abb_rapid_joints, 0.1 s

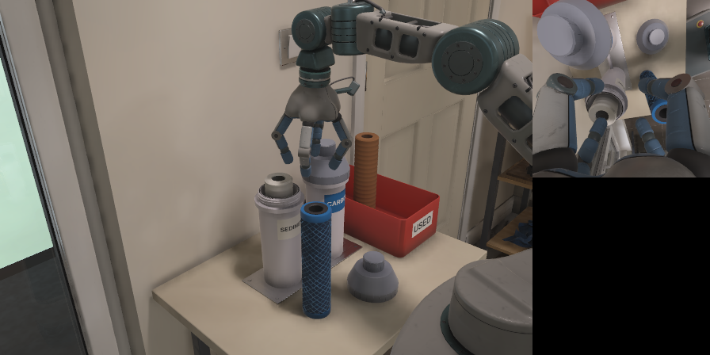R joints 121 -113 44 49 -3 83 -115, 482 -212 306, 6 0 -100, -33 94 -2, 73, tips 0 -46 157, 46 0 158, 0 46 157, -46 0 158. Torso joints 592. Camera 6 592 716, 53 -73 -43, -82 -57 -5
MoveAbsJ [121.3,-112.8,44.2,49.1,-2.9,83.1,-114.8], vmax, fine, tool0;
g_MoveTo 73.5;
Set_thumb [0.0,-46.3,157.3];
Set_index [46.5,0.0,157.9];
Set_middle [0.0,46.2,157.3];
Set_ring [-45.6,0.0,157.7];
Set_torso [592.1];

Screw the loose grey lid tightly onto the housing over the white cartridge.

MoveAbsJ [130.5,-117.5,40.9,61.0,-2.3,75.9,-113.9], vmax, fine, tool0;
g_MoveTo 73.6;
Set_thumb [0.0,-46.4,157.3];
Set_index [46.4,0.0,157.9];
Set_middle [0.0,46.0,158.0];
Set_ring [-45.5,0.0,157.8];
